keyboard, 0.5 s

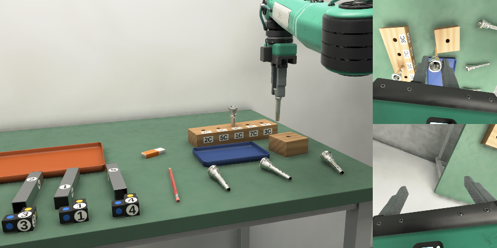R 361 52 1278, -3 100 -2, -69 -4 -72, 110. L 229 167 953, 0 100 0, 11 0 -99, 26. Camera 319, -1 25 97, 100 3 0

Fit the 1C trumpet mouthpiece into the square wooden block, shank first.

L> d17 f20 s27 x26
